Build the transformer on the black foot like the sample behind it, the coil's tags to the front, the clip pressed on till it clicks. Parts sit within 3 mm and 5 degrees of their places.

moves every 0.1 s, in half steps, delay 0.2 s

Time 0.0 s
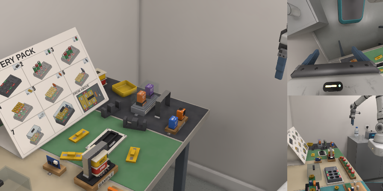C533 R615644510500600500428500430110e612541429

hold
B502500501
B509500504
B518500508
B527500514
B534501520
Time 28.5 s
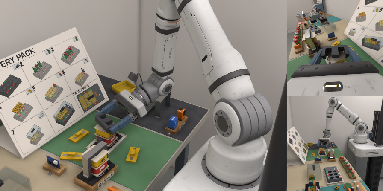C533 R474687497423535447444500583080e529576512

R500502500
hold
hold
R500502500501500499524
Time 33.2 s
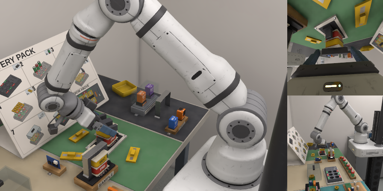C533 R476688498558571540443500582104e494571462

R509500503500500500460
R504500501500500500460
R500500500500500500460
R500498500500500500460
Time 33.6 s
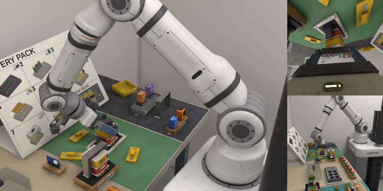C533 R477689499558571540443500582087e494571462

R501498499500500500490
R501498499500500500490
R500500500500500500490
hold
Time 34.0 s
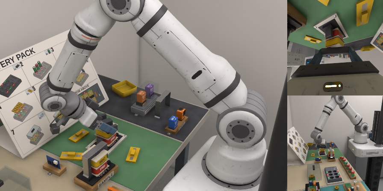C533 R478689499559571540443500582080e494571462

hold
hold
R500490500499494504500
R500482500494486509500
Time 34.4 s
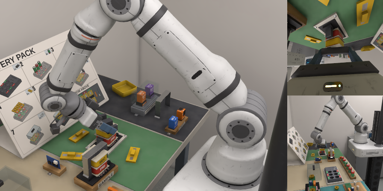C533 R478689499559571540444500583080e494571462

R500480500489478514500
R500488500486472517500
R499492499483468517500
R499492499482466519500
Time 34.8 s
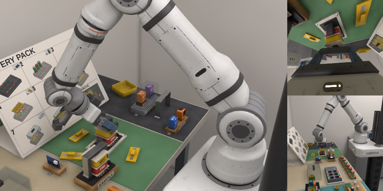C533 R477686499547578542433500574080e501564460

R499492499480468517500
R499492501479468516500
R497492500479468513500
R499492499479468513500
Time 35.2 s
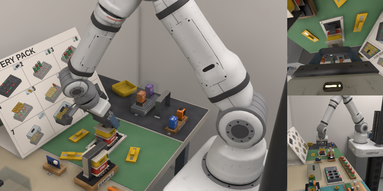C533 R477685499527588539418500557080e511556460

R500492497477468512500
R499492499477468512500
R497492500476468510500
R500492500476468507500
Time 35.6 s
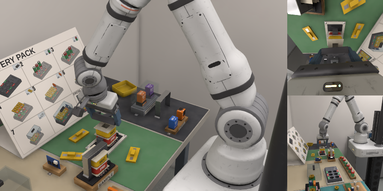C533 R477684499512595530407500537080e519552461

R500492500475466506500
R499492499476466504500
R499492499475468503500
R501492499476468502500
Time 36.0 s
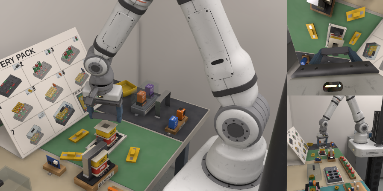C533 R476682499502599514401500515080e525550464

R501492499475466500500
R501492499473466499500
R500492497475466497500
R501494499476466496500
